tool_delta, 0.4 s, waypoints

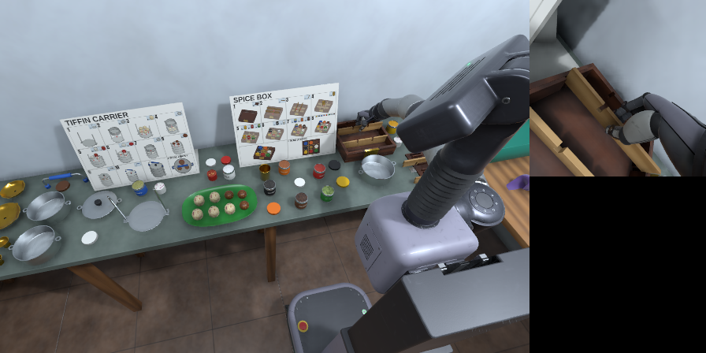R 400 856 948, -3 100 -2, -27 1 96, 1, tips 13 34 104, 19 48 105, 6 47 105, -8 37 47. Base. Camera 916, -2 78 62, 100 2 0

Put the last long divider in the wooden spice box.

R500500524501498501499t501512495i499493498m499492496r500500500 B500500500
